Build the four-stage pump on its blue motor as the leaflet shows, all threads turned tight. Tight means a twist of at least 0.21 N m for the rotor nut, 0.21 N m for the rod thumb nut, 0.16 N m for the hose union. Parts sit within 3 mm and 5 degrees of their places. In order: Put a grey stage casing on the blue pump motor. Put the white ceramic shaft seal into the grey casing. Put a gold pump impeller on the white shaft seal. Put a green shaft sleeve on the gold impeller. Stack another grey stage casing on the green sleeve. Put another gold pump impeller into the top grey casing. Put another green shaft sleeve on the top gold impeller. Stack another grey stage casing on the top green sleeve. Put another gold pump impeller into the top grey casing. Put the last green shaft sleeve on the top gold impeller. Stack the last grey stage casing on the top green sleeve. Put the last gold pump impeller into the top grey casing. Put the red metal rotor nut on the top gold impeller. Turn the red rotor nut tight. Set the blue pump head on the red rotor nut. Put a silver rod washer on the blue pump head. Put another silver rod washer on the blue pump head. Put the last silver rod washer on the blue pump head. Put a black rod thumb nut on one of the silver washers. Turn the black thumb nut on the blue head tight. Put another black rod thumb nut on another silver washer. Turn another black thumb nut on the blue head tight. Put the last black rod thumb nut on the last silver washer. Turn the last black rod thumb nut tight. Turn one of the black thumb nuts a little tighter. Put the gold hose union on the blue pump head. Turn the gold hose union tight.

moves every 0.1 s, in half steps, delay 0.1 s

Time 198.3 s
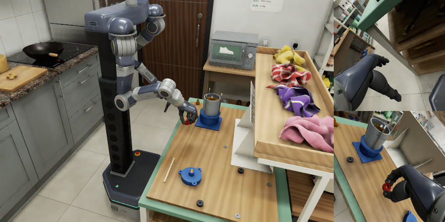C532 R531674513500600500597500524020t514528625i523563625m506562625r490542556l478542551e449663529 L515747644500600500400500501096t515512623i521394624m504394625r487393622l472396602e433643647

R549432560
R551432564503498500500
R552432566
R552434566
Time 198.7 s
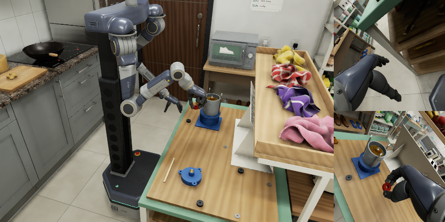C532 R543659526500600500597500525020t514528625i523563625m506562625r490542556l478542551e465658510 L515747644500600500400500501096t515512623i521394624m504394625r487393622l472396602e433643647

R554442570501498498500
R557454572
R561472578
R559490576500498500500
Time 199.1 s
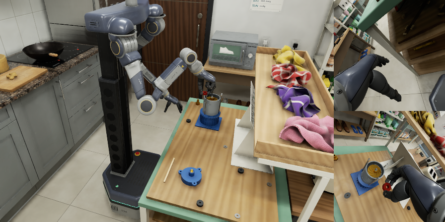C532 R556647542500600500596500526020t514528625i523563625m506562625r490542556l478542551e485648506 L515747644500600500400500501096t515512623i521394624m504394625r487393622l472396602e433643647

R548512562
R534530543
R520542526
R508548512e481516505
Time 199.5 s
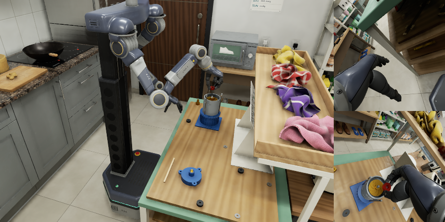C532 R566651554499600500596501527020t514528625i523563625m506562625r490542556l478542551e491646510 L515747644500600500400500501096t515512623i521394624m504394625r487393622l472396602e433643647

R500542503e476516501
R498530499e479514501
R498518499
hold
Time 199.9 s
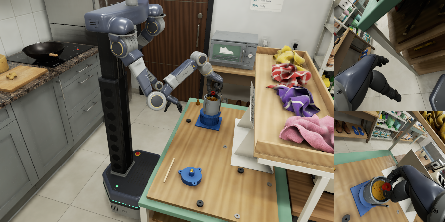C532 R567659555500600500596500527020t514528625i523563625m506562625r490542556l478542551e487649510 L515747644500600500400500501096t515512623i521394624m504394625r487393622l472396602e433643647

hold
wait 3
R496498499
hold
hold
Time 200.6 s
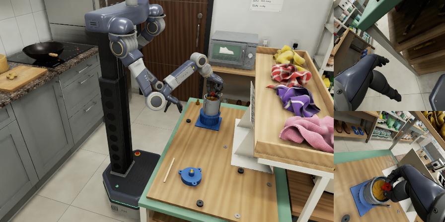C532 R567660555500600500596500527020t514528625i523563625m506562625r490542556l478542551e487649510 L515747644500600500400500501096t515512623i521394624m504394625r487393622l472396602e433643647

hold
R497502500
R496506502
R497510500
R497510500
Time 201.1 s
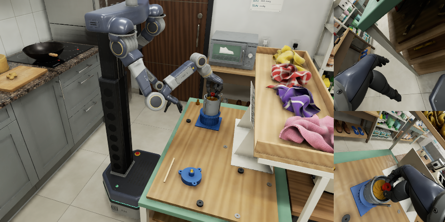C532 R566661555500600500596500527020t514528625i523563625m506562625r490542556l478542551e486650510 L515747644500600500400500501096t515512623i521394624m504394625r487393622l472396602e433643647

R497510500
R498508499
hold
R497502500
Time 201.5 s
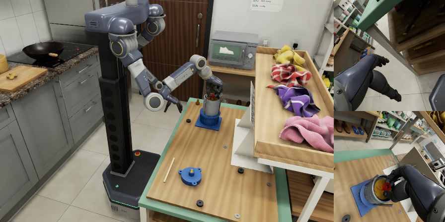C532 R566663555500600500596500527020t514528625i523564625m506562625r490542556l478542551e485650511 L515747644500600500400500501096t515512623i521394624m504394625r487393622l472396602e433643647

hold
hold
R497502500500480500500t500505499i500497500m500498500
R497502500500456500500t500499500i500500501m500499500
R497502500500432500500t500498500i500501500m500502500
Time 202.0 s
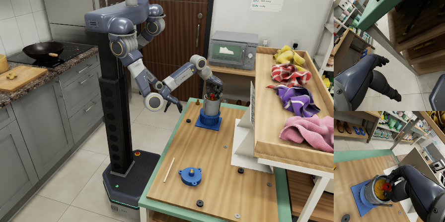C532 R566663555500600500593500537020t514528625i524564626m506563625r490542556l478542551e485650509 L515747644500600500400500501096t515512623i521394624m504394625r487393622l472396602e433643647

R497502500500414500500t500497500i500502499m500503500
R497500500500406500500t500496500i500503499m500504500
R497498500500406500500t500496500i500504500m500504500
R497496500501406498500i500503500r500500501
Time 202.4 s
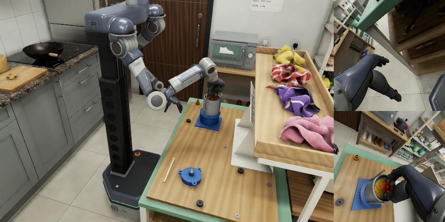C532 R566663555500600499552501585027t514524625i524567625m506566626r490542556l478542551e493642504 L515747644500600500400500501096t515512623i521394624m504394625r487393622l472396602e433643647

R497496500501408498500t501509499i500495500m500495500r501498510l501497508
R499498502502424501500m500495500
R499498502502450501500m500494500
R497498500501494498500t500502499i500499499m500498499
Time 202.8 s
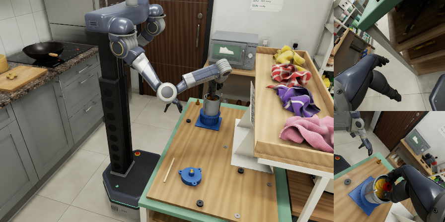C532 R566663555499600500494500600022t515528625i524565626m506565626r490540565l479539558e504632505 L515747644500600500400500501096t515512623i521394624m504394625r487393622l472396602e433643647

R497498500500536497500t500509498i499496499m500496498r500500499
R497500497498570499500t500516495i499494498m500493497r500500497l500500497e451540484
R497500497500592500500t502520494i499492498m500491496
R497500500500602500500t502518494r500500497l501500497
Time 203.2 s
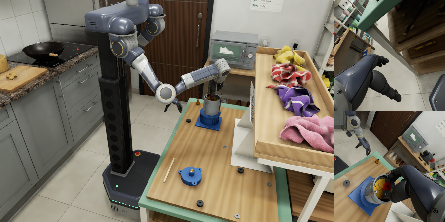C532 R566663555500600499527501596020t514530624i524564625m506565626r491540564l479539558e494640503 L515747644500600500400500501096t515512623i521394624m504394625r487393622l472396602e433643647

R499498502500604500500t502517495m500490496r500500497l501501498
R499498502500602500500l501501498
R499498502500598500500r499500497l500500498
R500498500501582498500l500500498
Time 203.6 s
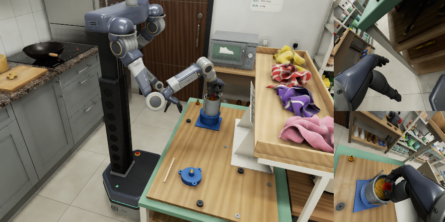C532 R566663555500600500586500550019t514530624i524564625m506565626r491540561l479540555e485649508 L515747644500600500400500501096t515512623i521394624m504394625r487393622l472396602e433643647

R500498500500556497500t502513496i499494498m500493497r500500498
R500498500498510499500t501505499i500498499m500498499r500500501l501500500
R500498500499466502500t500499500i500501500m500501500l501500501
R498498499499430502500t500499500i500503500m500502500r500500502
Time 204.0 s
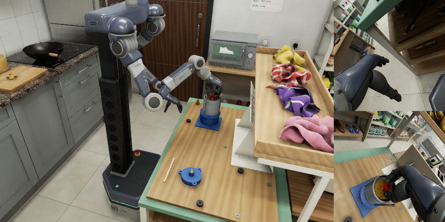C532 R566663555500600500596500527021t514528625i525564625m506565626r490540559l479540553e485650510 L515747644500600500400500501096t515512623i521394624m504394625r487393622l472396602e433643647

R498500499500408500500t499498499i500504500m500504500l500500501
R498500499500398500500i500504500
R498498499500396500500t500498500i500502500
R498498499500396500500r500500502l500500502
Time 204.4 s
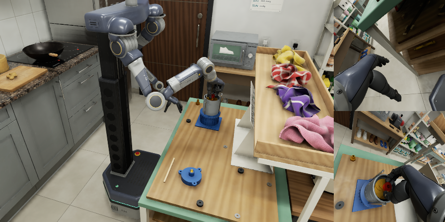C532 R566663555500600499558501582027t514526624i525568625m507569626r490540561l479540555e492643503 L515747644500600500400500501096t515512623i521394624m504394625r487393622l472396602e433643647

R497498500502400501500t501504501i499497501m500495500r500500505l500499505
R499498502502418501500t501505500i499496500
R499498502501446498500t501506500i499495500m500494500e541460507
R497498500501490498500t501501500i500498500
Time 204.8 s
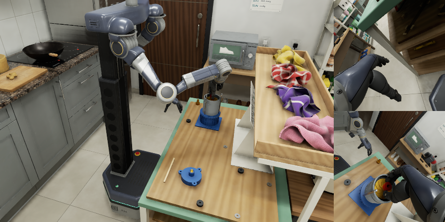C532 R567663555500600500495500600022t515528625i524566626m506565626r490540565l479539559e504632504 L515747644500600500400500501096t515512623i521394624m504394625r487393622l472396602e433643647

R496498499500534500500t500508498i499496499m500498499
R497500497500570500500t501515496i499493498m500495497r500500497l500500498
R497500497500594500500t502519494i499491497m499493496l501500497
R497498500500602500500m499492497r500500497
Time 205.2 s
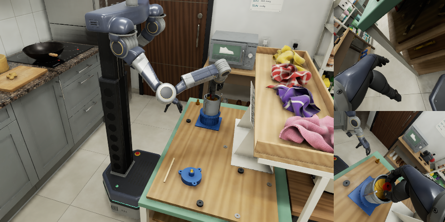C532 R566663555500600500527500596019t513530624i524565626m507564625r490540564l479539558e494640502 L515747644500600500400500501096t515512623i521394624m504394625r487393622l472396602e433643647

R497498500500602500500t504517495i498490497m499491497r500500497l501501497
R499498502498602499500r500500497
R499498502498600499500m500492497r500500497l500500498
R499498502501582498500r500500497l500500498e490518525
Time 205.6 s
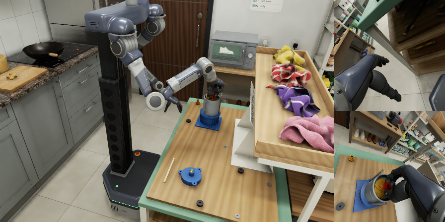C532 R566663555500600500586501550018t514530624i524564625m506562625r491540561l479540555e485649508 L515747644500600500400500501096t515512623i521394624m504394625r487393622l472396602e433643647

R499498502501556498500t503513496i499493498m500495498
R499498502498510499500t501505499i500498499m500498499r500500501l500501500
R499498502497466500500t500499500i500501500m500501500l500500501
R499498502499430502500t500498500i500502500m500502500
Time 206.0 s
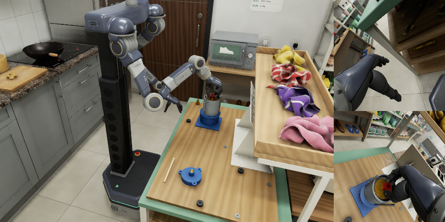C532 R566663555500600500596500526020t514529625i524565625m506563625r491540559l479540554e485650508 L515747644500600500400500501096t515512623i521394624m504394625r487393622l472396602e433643647

R497498500500406500500t500497500i500503500m500504500
R497500500500398500500i500503500
R498500499500398500500t500498500i500502500m500502500
R497498500502396501500m500502500r500500502l500500502
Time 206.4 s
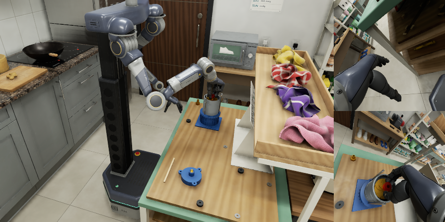C532 R566663555500600499557501582027t514526625i524568625m506567625r491540560l479540554e492642502 L515747644500600500400500501096t515512623i521394624m504394625r487393622l472396602e433643647

R499496502502400501500t501506500i500496500m501496500r499501506l500499505
R499496502501418498500i500495500
R496498502501446498500t501506500i500495500m500495500
R496498502500492500500t500503499i500499500m500499500r500500501
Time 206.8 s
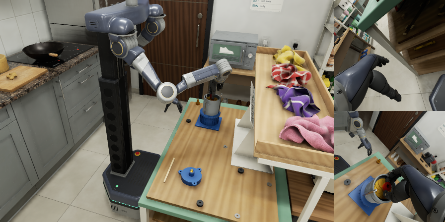C532 R567663555500600500495500600022t515528625i524566626m507565626r490540566l478539559e504632504 L515747644500600500400500501096t515512623i521394624m504394625r487393622l472396602e433643647

R497500500500534500500t500510497i499497499m500497498r500500499l501501499
R497500497500570500500t501517495i499495498m500494497r500500497l501501497e451540481
R496500499500592500500t502520494i499493498m499492497
R497500500498602499500t503518495i499492498m499491497r500500497l501500497
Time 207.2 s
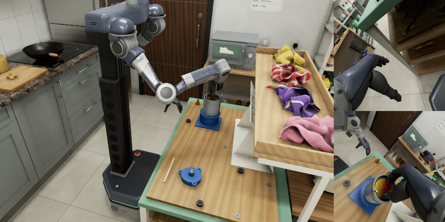C532 R566663555500600500518500598021t514529624i524565625m507565625r490540565l479539558e498636502 L515747644500600500400500501096t515512623i521394624m504394625r487393622l472396602e433643647

R499500502500604500500r500500497
R499498502501602498500l500500498
R500498500501598498500r500500497l500500498
R500498500500582500500
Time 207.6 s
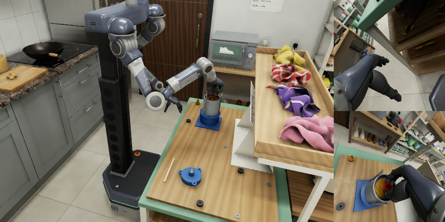C532 R566663555500600500581500558020t514530624i524564625m506565625r490540561l479540555e486647504 L515747644500600500400500501096t515512623i521394624m504394625r487393622l472396602e433643647

R500498500498556499500t502513496i499495498m500493497l500500499
R500498500498510499500t500505499i500498499m500498499r500500501
R500498500500466500500t500499500i500501500m500501500l500500501
R500500500499430502500t500498500i500503500m500503500
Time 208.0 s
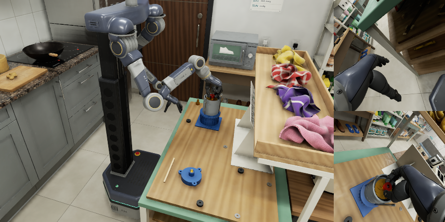C532 R566663555500600500596500527021t514528625i524564625m506565625r490540560l478540554e485649508 L515747644500600500400500501096t515512623i521394624m504394625r487393622l472396602e433643647

R498500499499408502500t500498499i500504500m500504500
R498500499500398500500
R498498499500396500500t500498500r500500501l501500501
R498498499502396501500r500500502l500500502
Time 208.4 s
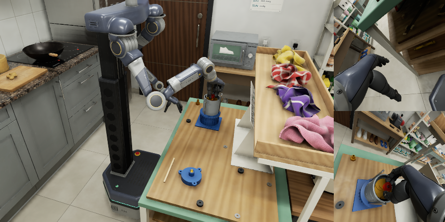C532 R566664555500600499565501576027t514526624i524568625m506568625r490540561l478540555e489644503 L515747644500600500400500501096t515512623i521394624m504394625r487393622l472396602e433643647

R499498502502400501500t501504500i499497500m500496500r500500505l500500505
R499496502503418500500t501505500i499496500m500495500e558446508
R497496500501446498500t501505500m500495500
R497498500500492500500t500499500i500501500m500498500
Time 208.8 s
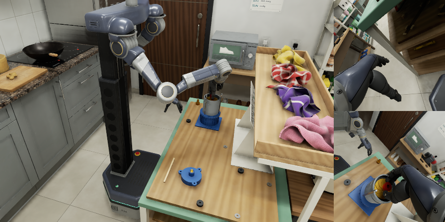C532 R567663555500600500495500600023t515528624i524566625m506565625r490540565l478539559e504631503 L515747644500600500400500501096t515512623i521394624m504394625r487393622l472396602e433643647

R497500500500534500500t500506498i500498499m500497498l501500500
R496500499500570500500t500513497i499495499m500495498r500500497l501500498
R497500497498592499500t501516496i499494499m500495498
R496500499498602499500t503512497r500500497l501500497
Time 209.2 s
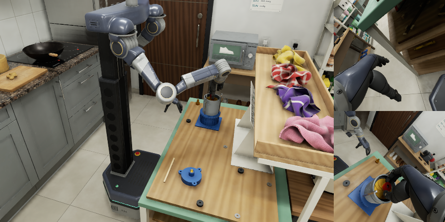C532 R566663555500600500527500596020t513530624i524566625m506564625r490540564l479540558e495639501 L515747644500600500400500501096t515512623i521394624m504394625r487393622l472396602e433643647

R496500502500604500500t504512496i499493498m500494498r500500497
R497500503501604498500t504513496i499492498r500500497l500500498e461538520
R499498502501600498500t504514496r500500497l500500498
R499498502501582498500r500500497l500500498
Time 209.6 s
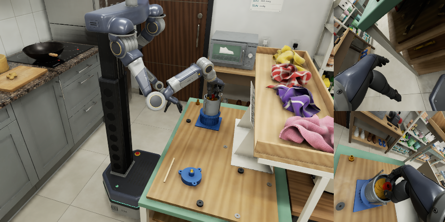C532 R566663555500600500587500550019t514530624i524565625m506563625r490540561l479540556e486648505 L515747644500600500400500501096t515512623i521394624m504394625r487393622l472396602e433643647

R499498502498558499500l500501498
R499498502498532499500r500501497l500501498
hold
Rl500501498
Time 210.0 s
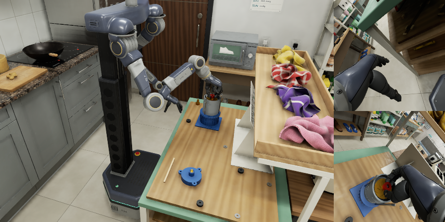C532 R566663555500600501599500515019t514530624i524565625m506563625r490540558l479541553e485649508 L515747644500600500400500501096t515512623i521394624m504394625r487393622l472396602e433643647

hold
R499498502499496502500t503512497i499495499m500496499r500501499
R499498502499478502500t501504499i500498499m500499499r500501500l500500501
R499498502500456500500t500499500i500501500m500501500r500500501l500499501
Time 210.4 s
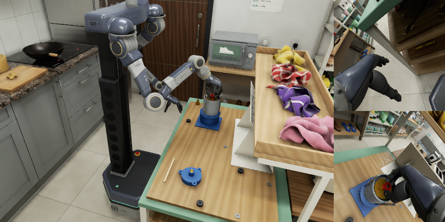C532 R566663555500600500598500519019t514530624i524565625m506563625r491541556l478541551e486649508 L515747644500600500400500501096t515512623i521394624m504394625r487393622l472396602e433643647

R499498502500428500500t500498500i500502500m500502500r500499501
R499498502500408500500t500498500i500503500m500503500
R497500500500400500500
R498500499501398498500i500500499
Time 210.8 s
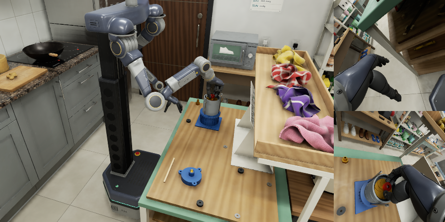C532 R566663555499600499572501569025t514527624i524568625m506566625r491540558l478540553e490643501 L515747644500600500400500501096t515512623i521394624m504394625r487393622l472396602e433643647

R498498499501396498500i500499500
R497498500500400500500t501504500i500497500m500497500r499500509l501499507
R497496503502418501500t501505500i500502500m500499500
R497496503502446501500i500502500m500501500
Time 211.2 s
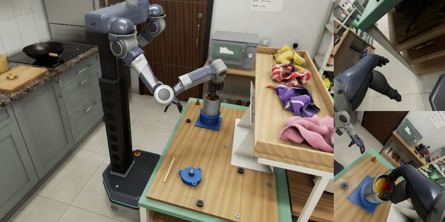C532 R566663555500600499513501599025t514527624i524568625m506567625r490540559l478540554e499635501 L515747644500600500400500501096t515512623i521394624m504394625r487393622l472396602e433643647

R497498500501490498500t500503499i500499500m500499500r500500502e507490498
R497500500500534497500t500510497i499494499m500496499r500500498l500500498
R496500502500570500500t501516495i499491499m500492498r500500497
R496500502500592500500t502516495i499493498m500493497r500500497l501500497
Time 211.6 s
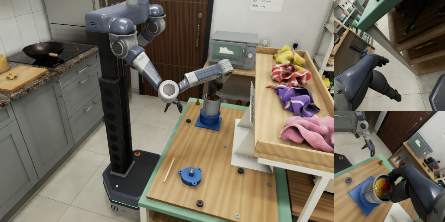C532 R566663555500600500509500600022t515529624i524566625m506565625r490540565l479539558e498635500 L515747644500600500400500501096t515512623i521394624m504394625r487393622l472396602e433643647

R497500500500602500500t503517495m499492497r500500497l501501497
R499500502500604500500i499494498r500500497
R499498502500604500500r500500497l500500498
R499498502498600499500r500500497l500500498
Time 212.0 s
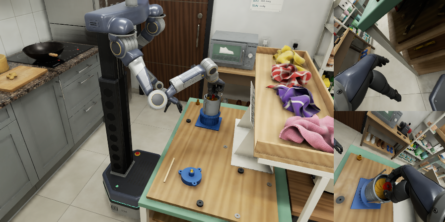C532 R566663555499600500575501566020t515530624i524565624m506565625r490540561l479540555e487646503 L515747644500600500400500501096t515512623i521394624m504394625r487393622l472396602e433643647

R499498502500582497500
R500498500500556497500t502513496i499495499m500494498e502506517
R500498500498510499500t501504499i500499500m500498500r500500501
R500498500497466500500t500499500i500501500m500501500l500500501
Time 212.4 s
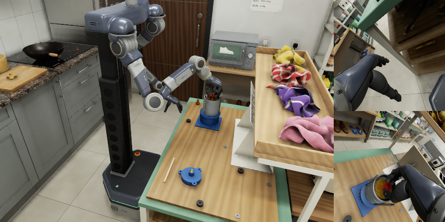C532 R566663555500600500598500520020t515529624i523565625m506565625r490540559l479540553e486648506 L515747644500600500400500501096t515512623i521394624m504394625r487393622l472396602e433643647

R500498500499430502500t500498500i500502500m500502500
R500500500500408500500i500502500
R500500497500398500500
R498498499500396500500
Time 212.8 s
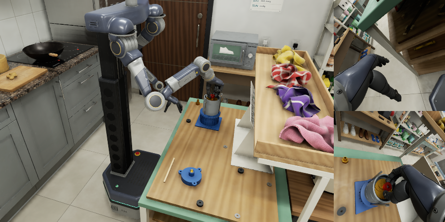C532 R566664555500600499572501569025t515527624i523567625m506567625r490540560l478540554e490642500 L515747644500600500400500501096t515512623i521394624m504394625r487393622l472396602e433643647

R497498500500396500500i500499500
R497498500502400501500t500504500i500498500m501497500r500500506l501499505
R499496502503420500500i500497500m501496500
R499496502501446498500t500504500i500501500m501499500
